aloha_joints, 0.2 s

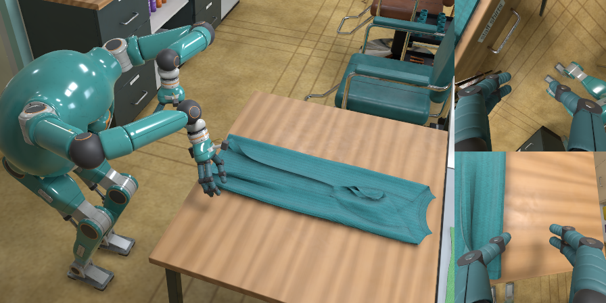R joints 135 61 -85 91 -104 87 -34, 672 -179 191, 46 -21 -86, 1 -97 24, 63, tips 0 -41 145, 12 39 146, -12 40 146. L joints 129 59 -64 121 -75 93 -51, 419 48 188, 8 -10 -99, -82 -58 0, 62, tips 0 41 146, 12 -39 147, -12 -39 147. Torso joints 271. Base. Camera 1072 -1171 1211, -27 72 -64, 93 36 1
[2.259, 1.023, -1.125, 2.110, -1.316, 1.616, -0.894, 0.50, 0.000, 0.041, 0.146, 0.012, -0.039, 0.147, -0.012, -0.039, 0.147, 2.350, 1.057, -1.488, 1.584, -1.821, 1.516, -0.591, 0.50, 0.000, -0.041, 0.145, 0.012, 0.039, 0.146, -0.012, 0.040, 0.146, 0.271, 0.000, 0.000, 0.000]

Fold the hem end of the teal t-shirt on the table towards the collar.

[2.267, 1.024, -1.141, 2.123, -1.383, 1.637, -0.948, 0.50, 0.000, 0.041, 0.146, 0.012, -0.039, 0.147, -0.012, -0.039, 0.147, 2.355, 1.073, -1.501, 1.677, -1.857, 1.511, -0.647, 0.50, 0.000, -0.041, 0.145, 0.012, 0.039, 0.146, -0.012, 0.040, 0.146, 0.271, 0.000, 0.000, 0.000]
